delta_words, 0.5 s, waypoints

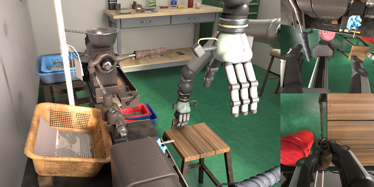R 207 766 1210, -9 100 -4, 38 -1 -92, 1, tips 0 -14 144, 23 -3 145, 0 5 148, -23 1 145. L 193 261 544, 0 100 0, -31 0 95, 126, tips 0 76 145, 23 -74 147, 0 -74 147, -23 -74 147. Camera 1342, -1 43 90, 100 2 0

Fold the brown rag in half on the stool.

R right 14 near 31 tipaway 1 close 1t500506498i500499500m500494498r500499499 L right 0 tipaway 0
